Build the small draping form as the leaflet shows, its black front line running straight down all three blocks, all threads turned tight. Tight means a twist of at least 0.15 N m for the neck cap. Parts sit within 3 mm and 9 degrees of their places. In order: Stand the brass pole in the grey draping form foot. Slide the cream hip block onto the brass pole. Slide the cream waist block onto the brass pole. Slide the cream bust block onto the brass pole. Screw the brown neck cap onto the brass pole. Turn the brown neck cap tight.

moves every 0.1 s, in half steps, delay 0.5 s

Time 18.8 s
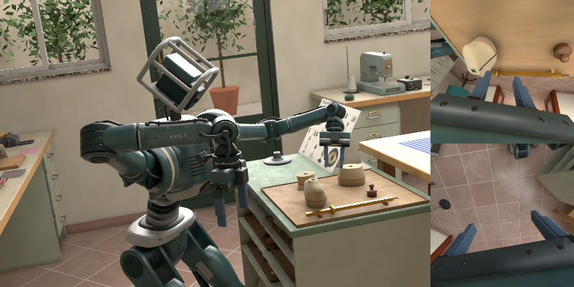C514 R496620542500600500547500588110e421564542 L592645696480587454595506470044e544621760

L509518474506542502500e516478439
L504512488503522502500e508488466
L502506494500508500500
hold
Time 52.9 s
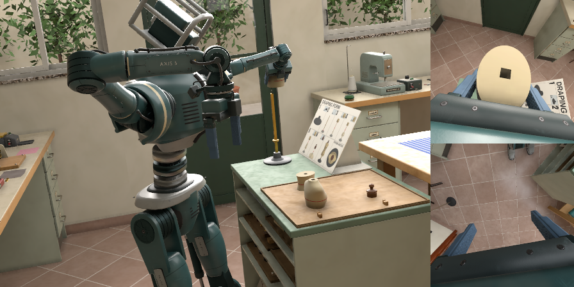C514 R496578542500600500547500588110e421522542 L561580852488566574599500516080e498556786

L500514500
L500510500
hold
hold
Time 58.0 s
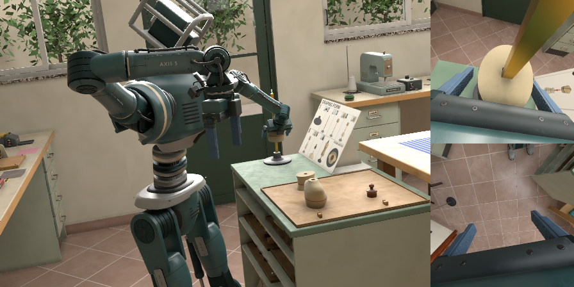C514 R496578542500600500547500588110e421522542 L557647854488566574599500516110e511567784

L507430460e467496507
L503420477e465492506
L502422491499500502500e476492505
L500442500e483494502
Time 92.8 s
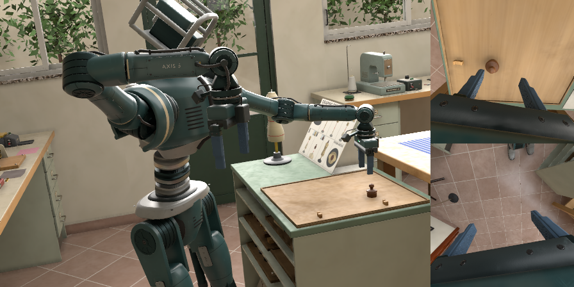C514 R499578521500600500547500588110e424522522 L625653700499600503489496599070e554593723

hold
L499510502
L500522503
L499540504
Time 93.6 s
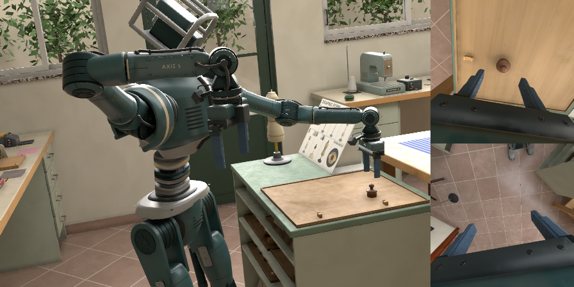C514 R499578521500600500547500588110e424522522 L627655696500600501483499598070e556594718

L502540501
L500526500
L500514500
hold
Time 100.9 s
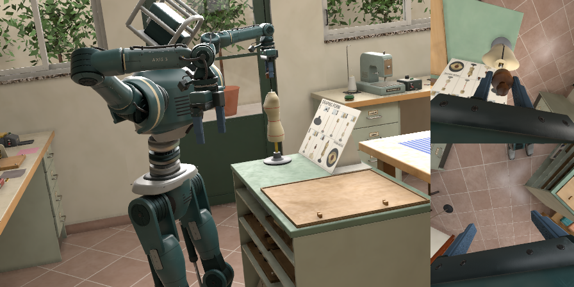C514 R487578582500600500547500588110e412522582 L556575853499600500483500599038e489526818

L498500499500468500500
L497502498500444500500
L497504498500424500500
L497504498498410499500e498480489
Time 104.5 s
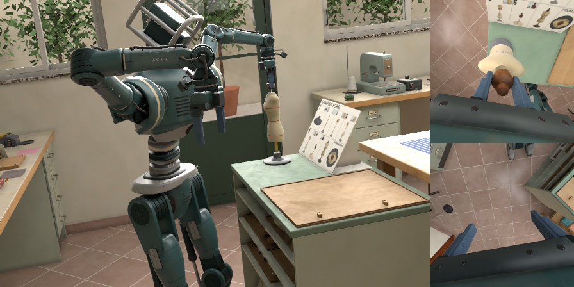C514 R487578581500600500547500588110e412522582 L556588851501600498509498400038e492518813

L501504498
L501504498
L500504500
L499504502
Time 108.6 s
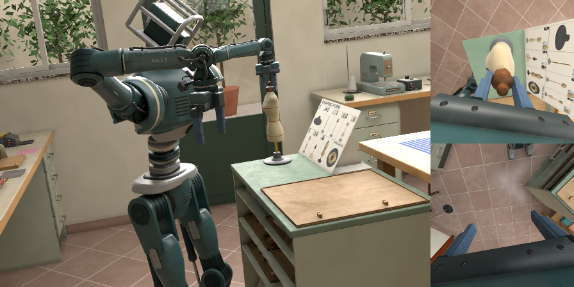C514 R487578581501600500547499588110e412522582 L555591851503600500595498470038e484542824

L502514501499502502516
hold
hold
hold
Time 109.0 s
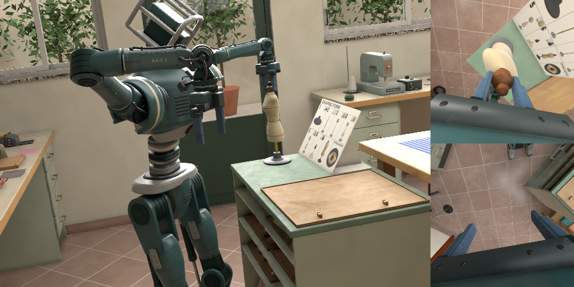C514 R487578581501600500547499588110e412522582 L555591851503600500576498435038e484544825

L500498497500492500500
L500498497502452501500e504486498
L500500500500410503500
L500500500499390502500
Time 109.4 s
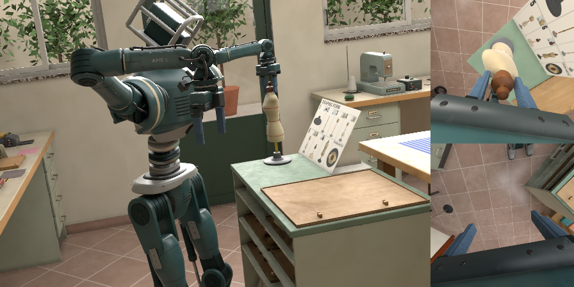C514 R487578582500600500547500588110e412522582 L555593852502600499575498434054e484544825

L500498500500386500500
L500498500500384500500
L500500500499384502500
L500500500499386502500
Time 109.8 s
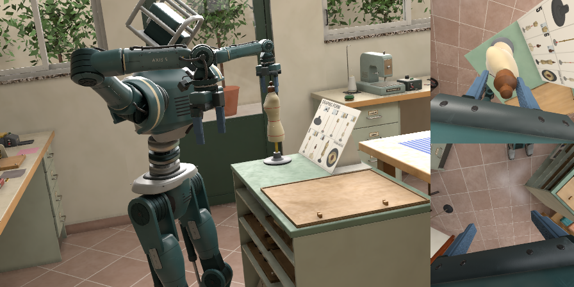C514 R487578581500600500547500588110e412522582 L555593851501600500589499454054e484543824

L500500500500386500500
L500500500500386500500
L500500500499386502500
L500500500499386502500e506484495
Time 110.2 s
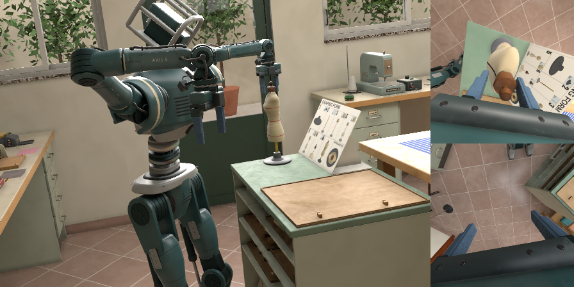C514 R487578581500600500547500588110e412522582 L555593851501600500593499537054e485541824

L500500500500386500500
L500500500500386500500
L500500500500386500500
L503500500500386500500e506480492
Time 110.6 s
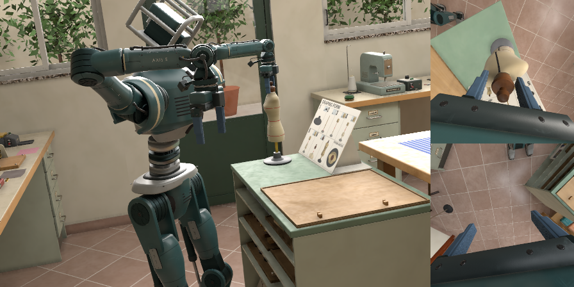C514 R487578581500600500547500588110e412522582 L555593851500600500534500594054e485538823

L502498501500386500500
L500498500500386500500
L500500500500386500500
L500500500500386500500
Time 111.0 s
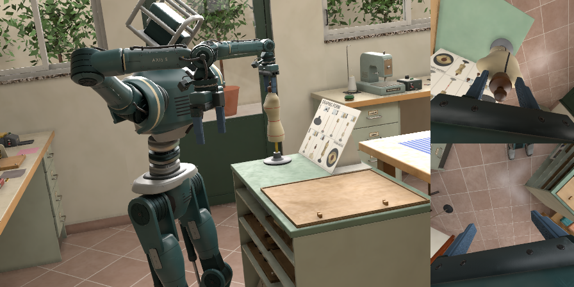C514 R487578581500600500547500588110e412521582 L555593851499600500451500587054e486535822

L502500501500386500500e507478488
L500500500501386498500
L500498500501394498460
L500498500500434500460
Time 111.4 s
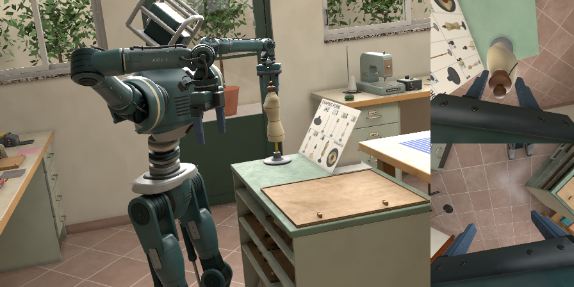C514 R487578581500600500547500588110e412521582 L555593851499600499402499520054e487531820

L500500500500476500460
L501500498498496499460
hold
hold
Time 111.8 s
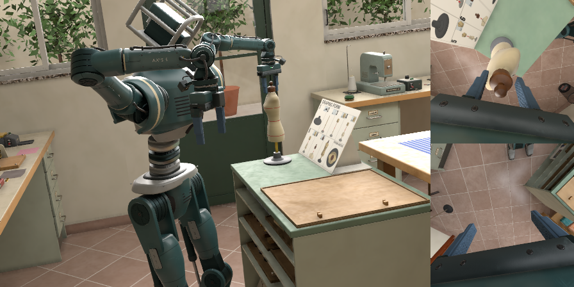C514 R487578581500600500547500588110e412522582 L555593851500600500420499440054e489526818

L500500500500510500500
L500502500500550500500
L500502500500594500500e494514508
L500502500500614500500
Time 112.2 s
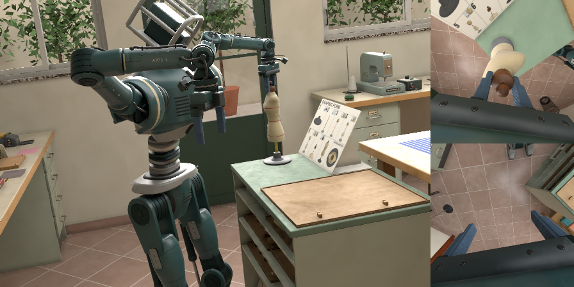C514 R487578581500600500547500588110e412522582 L555593851500600499434499425037e489525817

L500502500500620500500
L498502499500620500500
L498502499500618500500
L498504499499618502500
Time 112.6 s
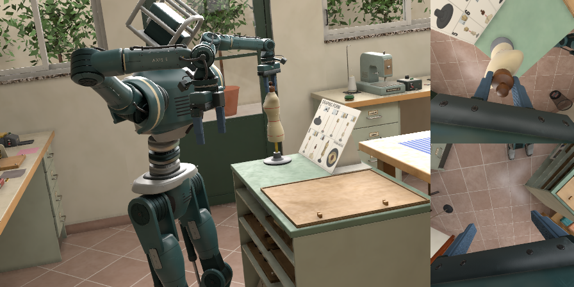C514 R487578581500600500547500588110e412522582 L555593851500600499417500444037e489526818

L500504500499620502500
L500504500500620500500e496514505
L499504502500620500500
L497504500499620502500
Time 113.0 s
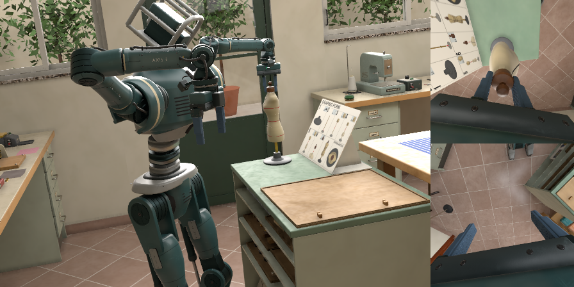C514 R487578581500600500547500588110e412521582 L555592851500600500404500529037e487530820

L500504500499620502500
L500504500499618502500
L498504499497620500500
L498504499497620500500
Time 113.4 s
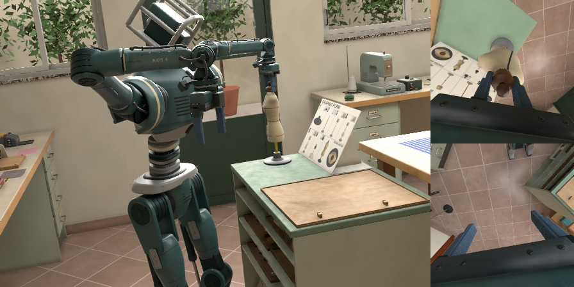C514 R487578581500600500547499588110e412522582 L555592851500600500463500593037e486534822

L498504499497620500500
L498504499499618502500
L498504499499618502500
L498504499499620502500
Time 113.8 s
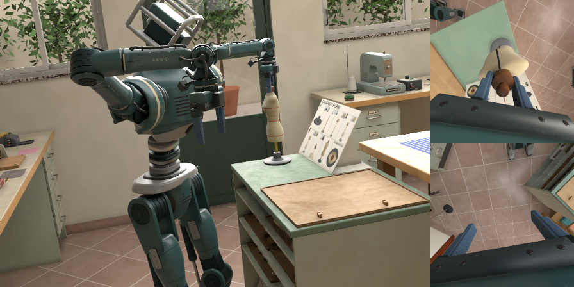C514 R487578581500600500547499588110e412522582 L556592851500600500549500587037e486538823

L498506499499620502500
L498506499499620502500e504504501
L500506500499612502500
L499506502500570500500
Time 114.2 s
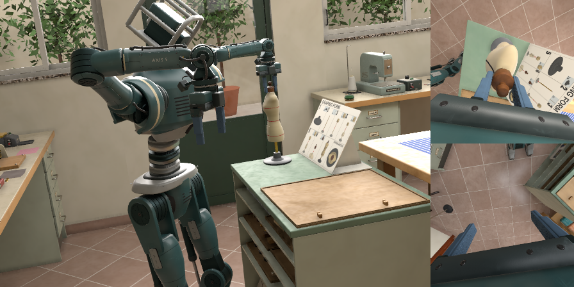C514 R487578581500600500547499588110e412522582 L556592851501600500599499517037e485541824

hold
hold
hold
L502506501499500502517
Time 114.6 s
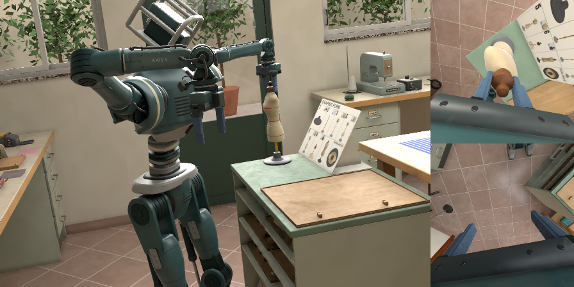C514 R487578581500600500547499588110e412522582 L555592851500600499575499434037e485543824

hold
hold
hold
L498498499500490500500
L500498500500450500500
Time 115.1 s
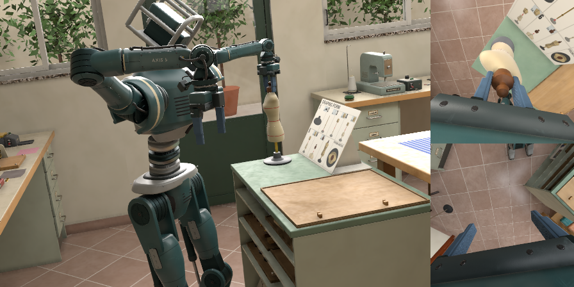C514 R487578581500600500547499588110e412522582 L555592851500600499560499420037e485544824

L502500501500406500500
L499500502502384501500
L500498500502380501500
L500498500500380500500
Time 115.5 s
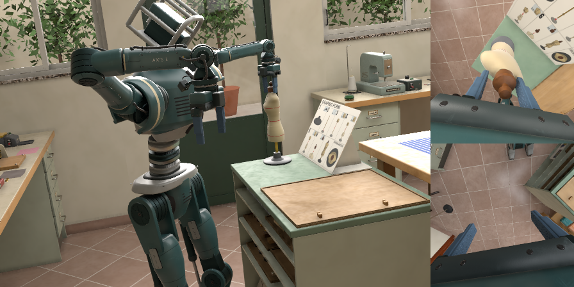C514 R487578581500600500547500588110e412522582 L555593851500600499560499420054e485544824

L500500500500382500500
L500500500499382502500
L501500498499380502500
L500500500500380500500
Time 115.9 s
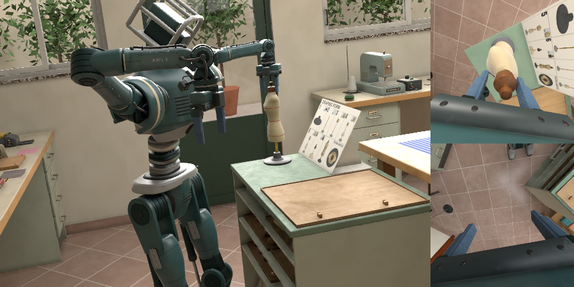C514 R487578581500600500547500588110e412522582 L555593851500600499594500466054e485543824

L500500500500380500500e504480495
L500500500499380502500
L500498500500382500500
L502500501500382500500
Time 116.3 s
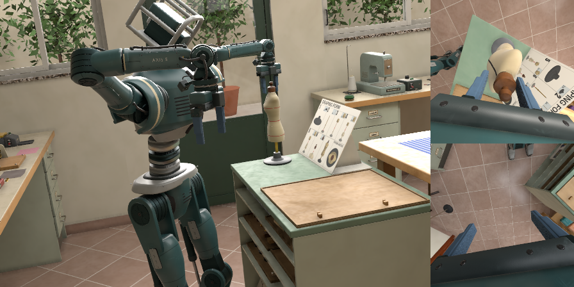C514 R487578581500600500547500588110e412522582 L555593851500600499586500552054e485541824

L500500500500380500500
L500500500499380502500
L500498500499380502500
L502498501500380500500e507476490
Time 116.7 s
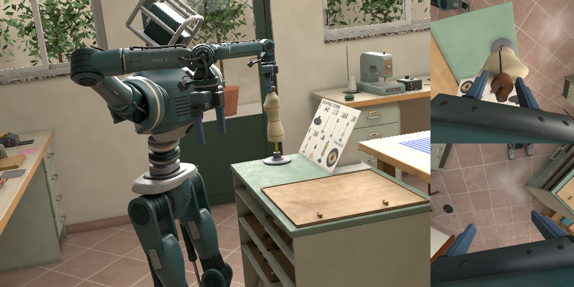C514 R487578581500600500547500588110e412522582 L555593851500600499513501599054e486537823

L500500500500382500500
L500500500500382500500
L501500498500380500500
L502498501500380500500
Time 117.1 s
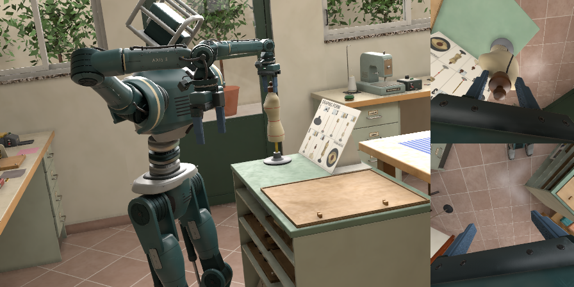C514 R487578581500600500547500588110e412522582 L555593851500600499431500572054e486534821

L500498500500388500460
L500500500500430500460
L500500500500476500460
L500500500500498500460
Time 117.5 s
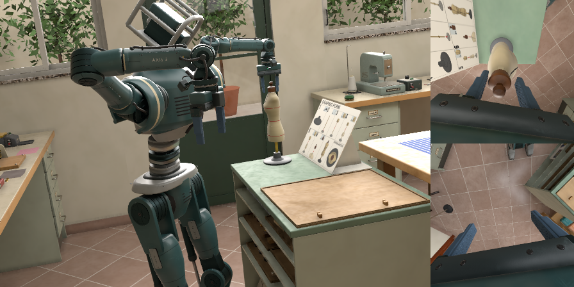C514 R487578581500600500547500588110e412521582 L555593851500600499400500492054e488529819

L500500500500502500490
L500500500500500500490
L500500500500508500490
L500500500500550500490e496504502
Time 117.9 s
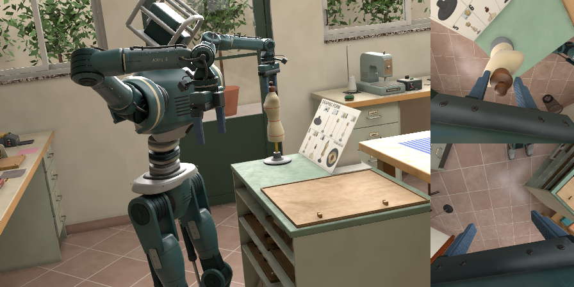C514 R487578581500600500547500588110e412521582 L555593851500600499432499426044e489526818

L500502500500594500500
L500502500500616500500
L498502499500618500500
L498502499498620499500
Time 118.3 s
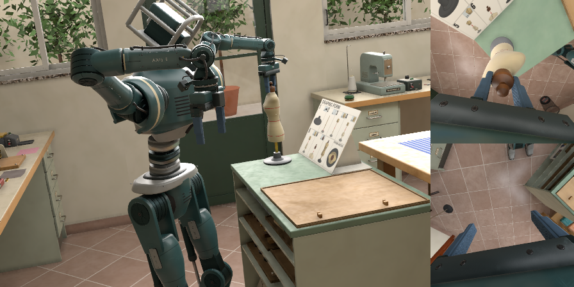C514 R487578581500600500547500588110e412521582 L555593851500600499433499425038e489526818

L498502499500620500500
L500502500500618500500e498516506
L500502500499618502500
L500502500499620502500
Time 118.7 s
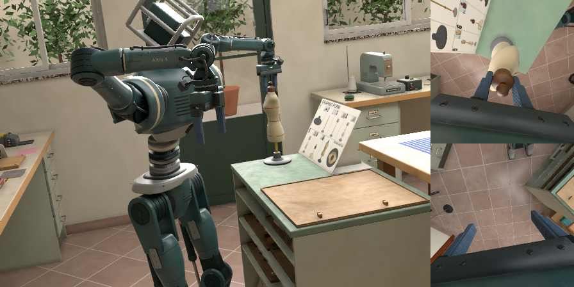C514 R487578581500600500547500588110e412521582 L555593851500600500403500474037e488528819

L500502500500620500500
L498504499498620499500
L498504499498618499500
L500504497497618500500
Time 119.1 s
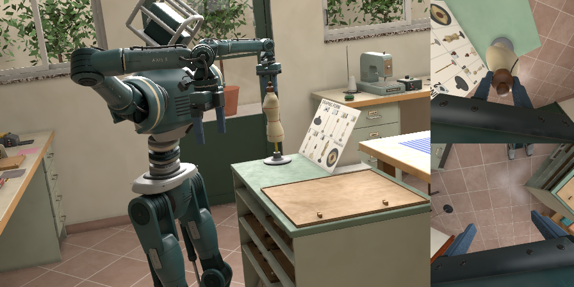C514 R487578581500600500547499588110e412522582 L555592851500600500419500559037e486533821

L501504498497620500500
L500504497497620500500e500510503
L498504499499620502500
L498504499499620502500
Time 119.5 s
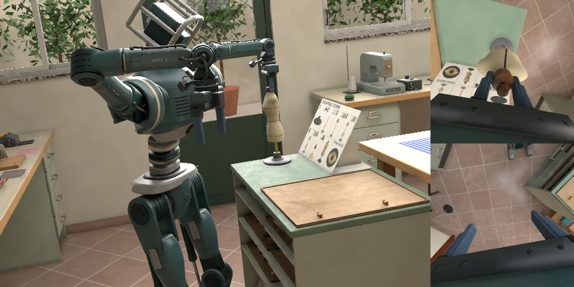C514 R487578581500600500547499588110e412522582 L555592851500600500496500600037e485537823

L498504499498618503500
L497504500498620503500
L497504500499620502500
L497504500502620501500
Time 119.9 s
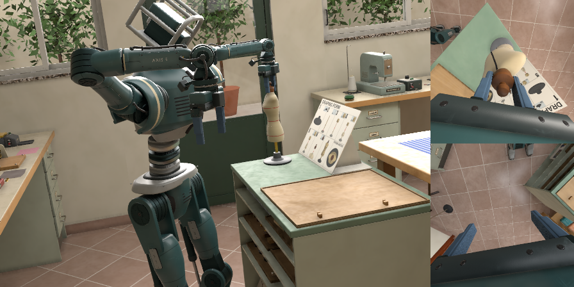C514 R487578581500600500547500588110e412522582 L556592851501600500575499567037e485540823

L500504500502612501500
L500504500499570502500
hold
hold
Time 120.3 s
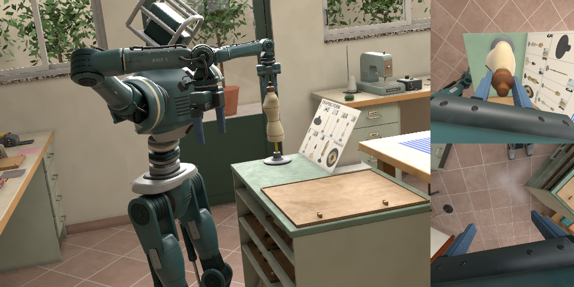C514 R487578581500600500547500588110e412522582 L556592851501600499599499483037e485543824

L500504500500500500500
hold
hold
L500504503500498500517
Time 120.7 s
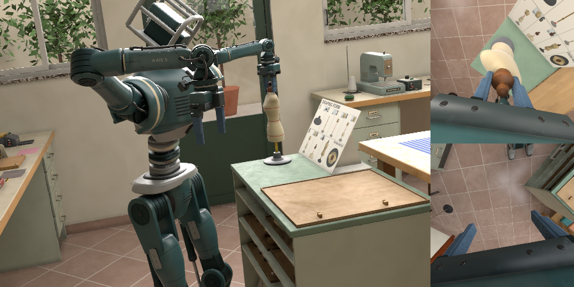C514 R487578581500600500547499588110e412522582 L555592851500600499561499421037e485544825

hold
L500502500
hold
L500498500500492500500
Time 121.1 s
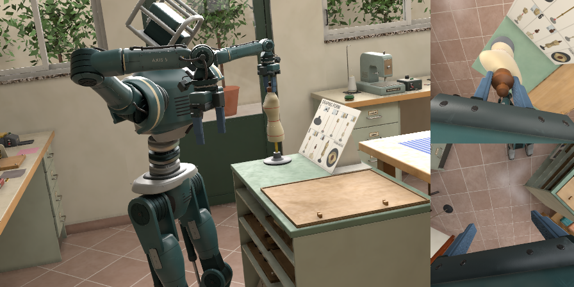C514 R487578581500600500547499588110e412522582 L555592851500600499560499420037e485545825

L500500500499450502500
L500500500499406502500
L500500500502386501500
L499498502502382501500
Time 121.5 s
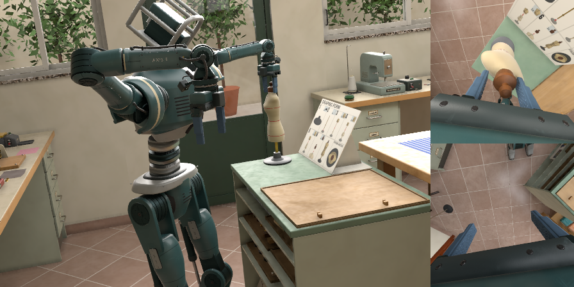C514 R487578581500600500547500588110e412522582 L555593851500600499560499420054e485545825

L500500500500380500500e498484496
L502500501500380500500
L500500500499380502500
L500500500500380500500
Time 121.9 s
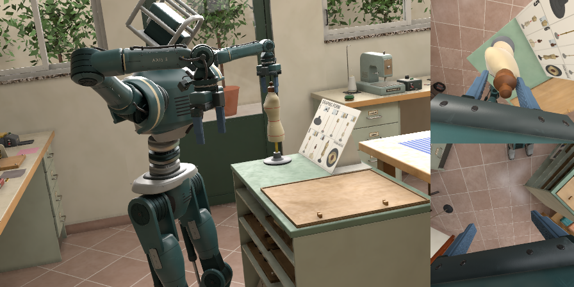C514 R487578581500600500547500588110e412522582 L555593851500600499584500446054e485544824

L500500500500380500500
L500498500499380502500
L502498501499380502500
L501500498500382500500
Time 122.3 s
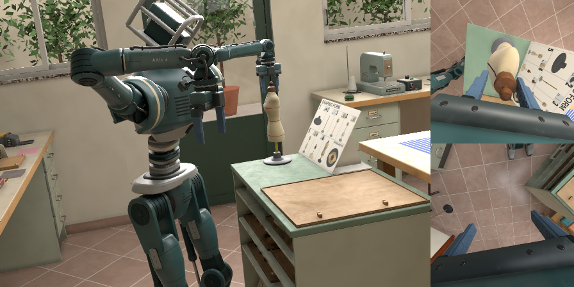C514 R487578581500600500547500588110e412521582 L555593851500600499595500532054e485541824

L500500500500382500500e500478493
L500500500500380500500
L500500500499382502500
L500500500499382502500
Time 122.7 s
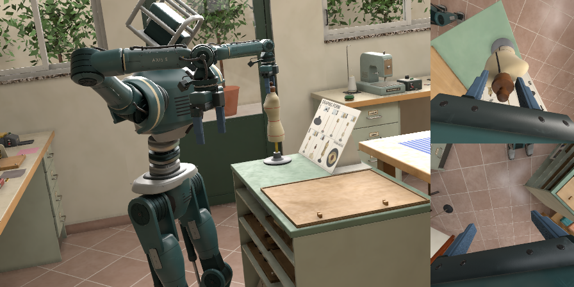C514 R487578581500600500547500588110e412521582 L555593851500600499534501594054e485538823

L500498500500380500500
L500498500500380500500
L500500500500382500500
L502500501500382500500e510476487
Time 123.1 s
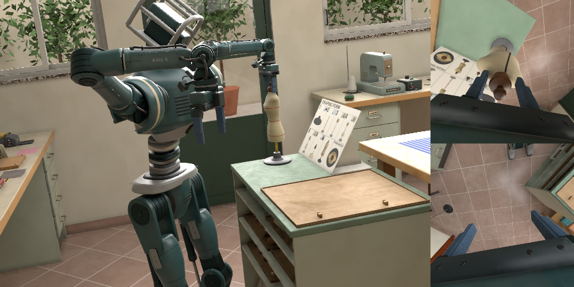C514 R487578581500600500547500588110e412521582 L555593851500600499448501586054e486534822

L502500501500380500500
L500498500500388500460
L500498500500430500460
L500500500500474500460
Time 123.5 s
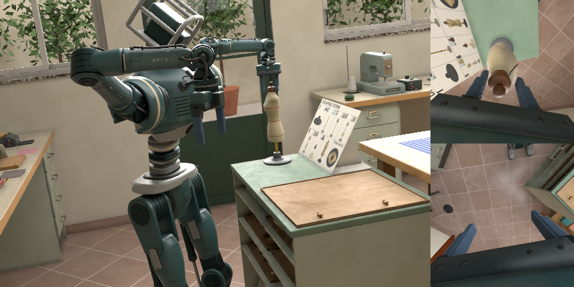C514 R487578581500600500547500588110e412521582 L555593851500600499401500514054e487531820

L500500500500496500460
L501500498500502500490
L501500498500502500490
L500500500500508500490
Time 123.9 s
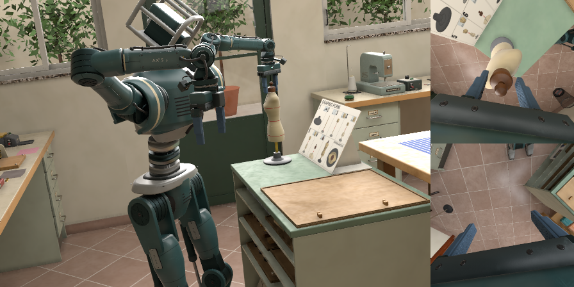C514 R487578581500600500547500588110e412522582 L555593851500600499425499433053e489526818

L500502500500550500500
L500502500500594500500
L500502500500616500500
L498502499498618499500e493516510
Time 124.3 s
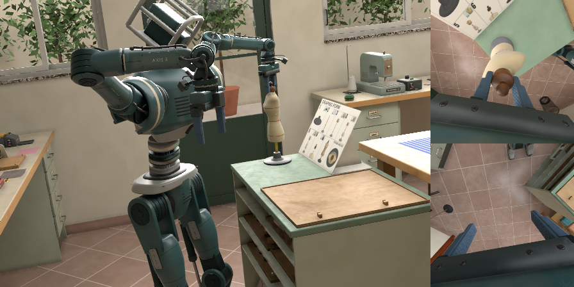C514 R487578581500600500547500588110e412522582 L555593851500600499433499425038e489526817

L498502499498618499500
L498502499500620500500
L500502500500620500500
L500502500500620500500
